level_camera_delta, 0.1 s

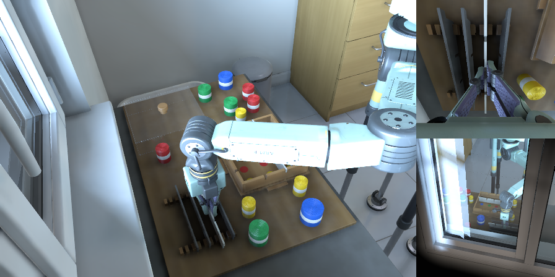R -52 734 496, 0 100 0, 94 0 33, 3. Base. Camera 781, -5 70 71, 100 7 0

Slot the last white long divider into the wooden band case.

R500493500500500500497 B500500500
